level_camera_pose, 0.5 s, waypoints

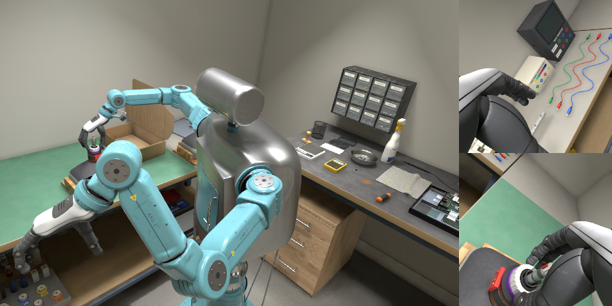R -492 702 1261, 0 100 -1, -84 -1 -54, 38, tips 15 21 125, 24 73 126, 7 74 125. L -248 489 452, 0 100 0, 93 0 38, 96, tips 15 12 123, 21 -106 124, 4 -106 125. Base. Camera 909, 6 47 88, 99 -12 0
R377675565500600499416499446038t500500500i500500500m500500500 L438622363500600500593500538096t500500500i500500500m500500500 B500500500

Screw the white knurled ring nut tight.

R378676565500600499404500526021t501513497i499493498m500493498 B500499500
